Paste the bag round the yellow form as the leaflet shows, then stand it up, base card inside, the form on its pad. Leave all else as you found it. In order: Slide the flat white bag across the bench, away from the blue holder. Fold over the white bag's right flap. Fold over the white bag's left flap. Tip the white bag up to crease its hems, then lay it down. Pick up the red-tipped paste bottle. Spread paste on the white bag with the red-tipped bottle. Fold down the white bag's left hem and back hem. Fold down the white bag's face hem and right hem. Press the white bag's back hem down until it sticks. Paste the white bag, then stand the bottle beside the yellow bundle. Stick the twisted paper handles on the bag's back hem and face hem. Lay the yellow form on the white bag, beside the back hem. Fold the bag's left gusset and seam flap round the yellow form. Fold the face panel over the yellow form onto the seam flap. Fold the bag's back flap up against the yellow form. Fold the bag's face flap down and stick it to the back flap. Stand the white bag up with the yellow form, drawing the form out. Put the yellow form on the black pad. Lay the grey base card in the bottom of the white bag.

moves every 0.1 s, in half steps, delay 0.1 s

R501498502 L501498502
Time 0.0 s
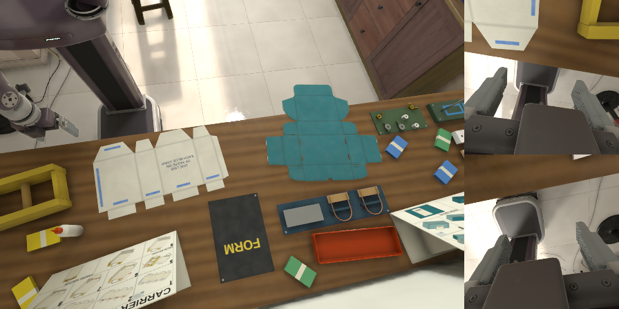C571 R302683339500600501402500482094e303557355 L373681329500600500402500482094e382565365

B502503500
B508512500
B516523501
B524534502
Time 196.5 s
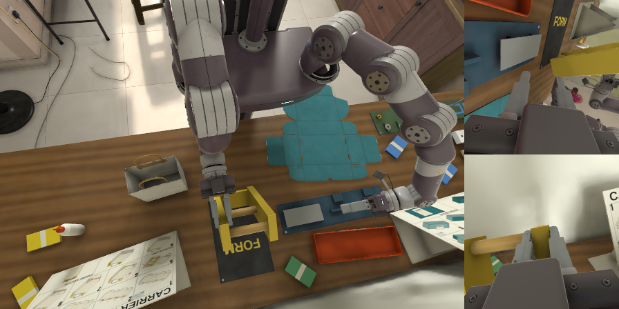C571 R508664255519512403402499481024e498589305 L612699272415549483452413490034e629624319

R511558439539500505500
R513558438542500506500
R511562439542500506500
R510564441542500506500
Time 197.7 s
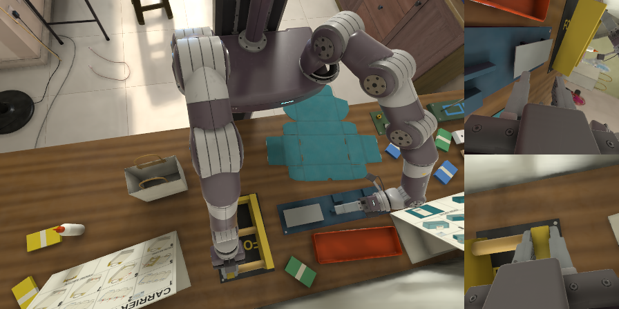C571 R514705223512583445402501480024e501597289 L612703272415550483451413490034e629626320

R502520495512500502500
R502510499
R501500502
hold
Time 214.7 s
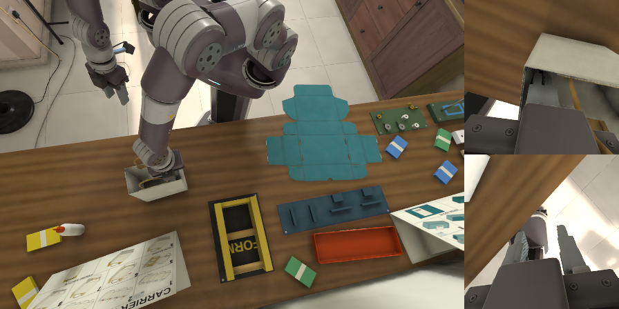C571 R422665357492598484410500543044e441546393 L467687300507600502405507469002e489571325

L501522502
L501512502
L503510501
hold
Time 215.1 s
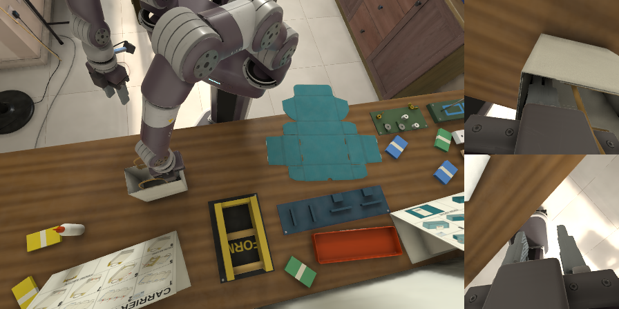C571 R422665357492598484410500543044e441546393 L467689300506600502405506468002e488572325

hold
L503508503501500497510
L503506503501500497506
hold
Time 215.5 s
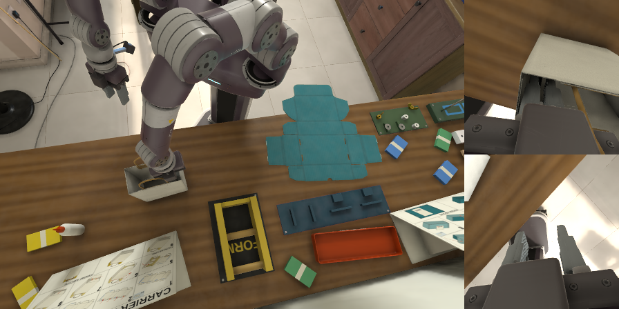C571 R422665357492598484410500543044e441546393 L467690301506600502405506468006e488573325

hold
hold
hold
L503496501
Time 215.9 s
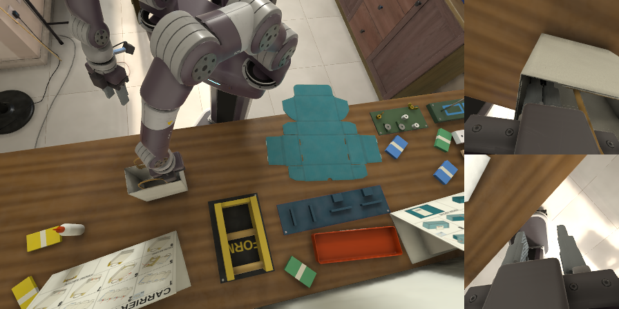C571 R422665357492598484410500543044e441546393 L467690301507600502405507468006e488573325

L500480500
L500462500
L501454502
L502454504
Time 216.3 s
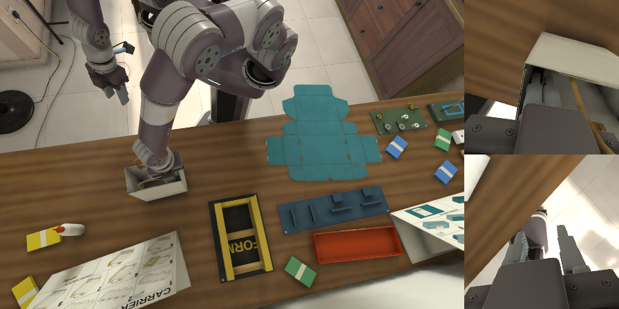C571 R422665357492598484410500543044e441546393 L467684300507600502405507468006e490568326

L501454502
L500454500
L503444501500500504500
L505434502499500507500
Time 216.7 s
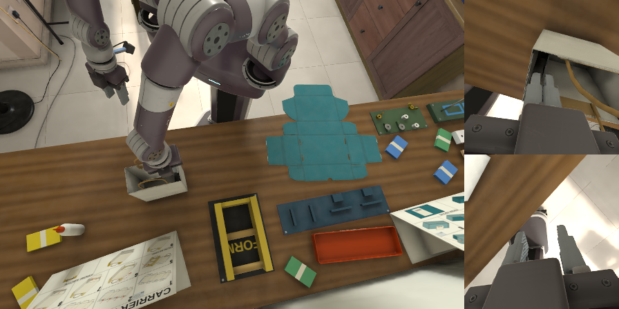C571 R422665357492598484410500543044e441546393 L466673300505600502405505468006e494561330

L505426502499500507500
L503426503497500508500
L503454503498500505500
L503484501
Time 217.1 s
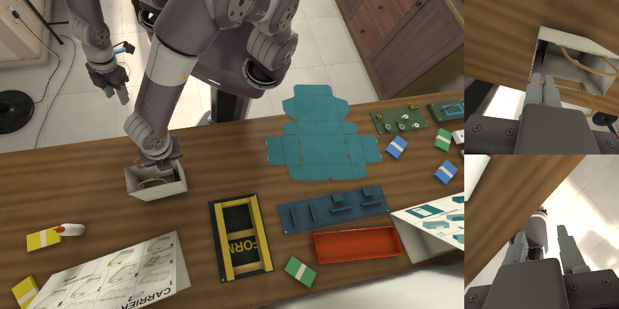C571 R422665357492598484410500543044e441546393 L467659301500600500405500468006e501552336

hold
hold
L500458496500502500540
L497418488500502500540
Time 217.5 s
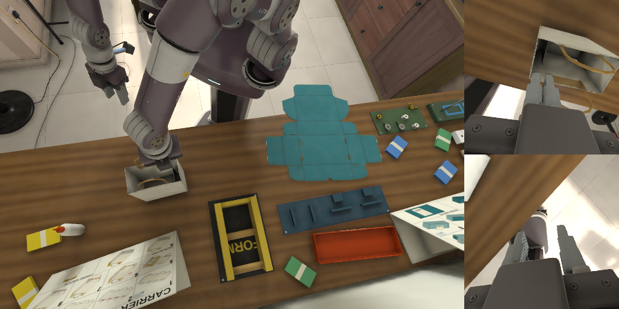C571 R421665357492598484410500543044e441546393 L467656300500600500405500469014e503550337

L492408477500500500536
L489418470
L491450478
hold
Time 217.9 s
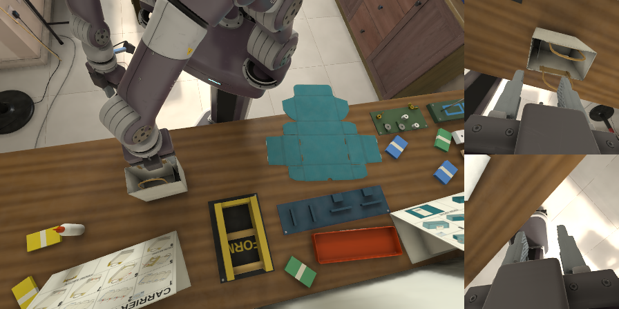C571 R422665357492598484410500543044e441546393 L465639295500600500405500469050e506547339

L500498500
hold
hold
hold
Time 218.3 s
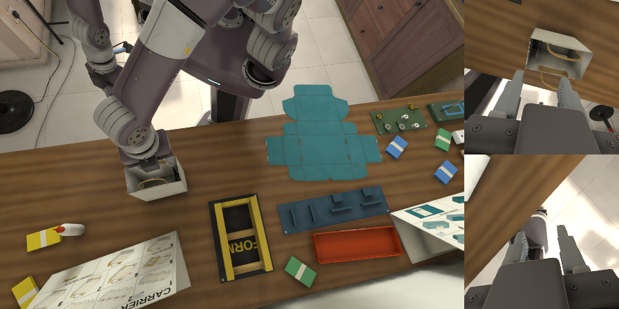C571 R422665357492598484410500543044e441546393 L465639295500600500405500469050e506547338

hold
L504522509500502500496
L508544518500504500500
L509552522500506500500
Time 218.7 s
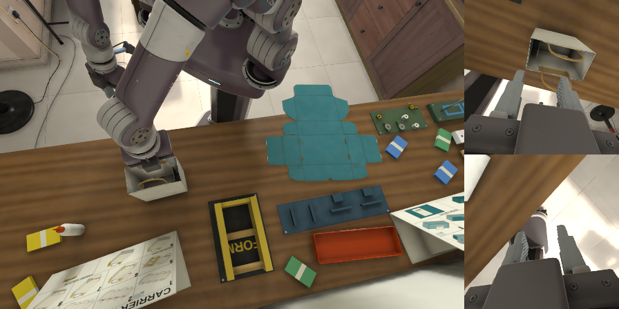C571 R422665357492598484410500543044e441546393 L465644296500600500404500470046e505548338

L509552520498504501496
L506554515
L503554507500500500496
L500552504
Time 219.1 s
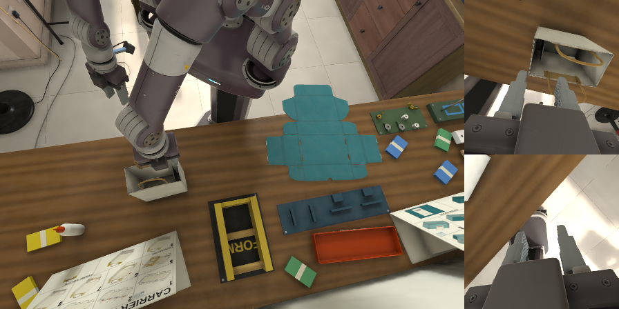C571 R422665357492598484410500543044e441546393 L466656299500600500404500472038e501552336

L500554504500500500496
L502554504
L502550504499502503496
L502530504
